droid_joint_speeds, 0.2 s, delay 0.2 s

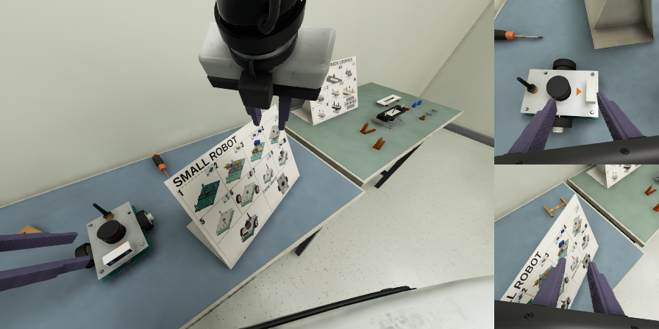R joints 139 22 -100 114 -76 96 115, 418 -116 1202, 50 -28 -82, -50 -87 0, 38. L joints 104 110 -105 133 -79 62 -29, 338 327 986, 35 -43 -83, -76 -65 2, 70. Torso joints 399. Base. Camera 150 -16 1369, 68 -14 -72, -20 -98 0

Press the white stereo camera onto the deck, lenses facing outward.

[0.00, 0.00, 0.00, 0.01, 0.00, 0.00, 0.01, 0.71, 0.03, 0.65, 0.37, -0.01, -0.21, 0.35, 0.54, 0.45, 0.003, 0.000, 0.000, 0.00]
